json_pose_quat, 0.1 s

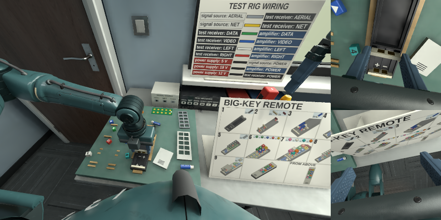R 379 -307 346, 1 1 -100, 0 -100 -1, 110. L 332 129 69, 0 0 -100, -1 -100 0, 50. Base. Camera 111 10 496, 72 9 -68, 12 -99 0
{"right": {"position": [0.379, -0.307, 0.346], "rotation": [0.004, -1.000, 0.000, -0.003], "gripper": 0.110}, "left": {"position": [0.332, 0.129, 0.069], "rotation": [0.002, -1.000, 0.005, 0.001], "gripper": 0.050}, "base": [0.000, 0.000, 0.000]}

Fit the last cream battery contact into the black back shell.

{"left": {"position": [0.332, 0.129, 0.065], "gripper": 0.044}}
